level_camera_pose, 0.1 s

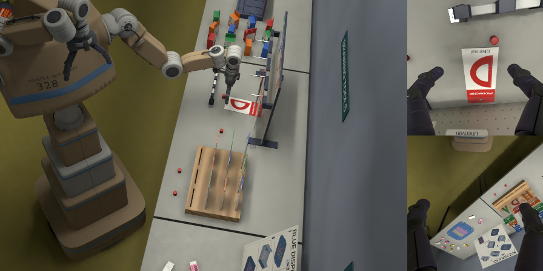R -293 1136 1041, 5 100 -8, 84 0 54, 126, tips 0 -74 146, 0 74 147. L 233 1639 1395, 3 100 -1, 24 1 97, 94, tips 0 56 146, 0 -55 147. Base. Camera 1729, 6 82 57, 100 -7 0
R427784510505600492584500554126t500500500i500500500 L558910599503600499524501597094t500500500i500500500 B500500500

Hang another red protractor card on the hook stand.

L560910599502600499523500597094t500500501
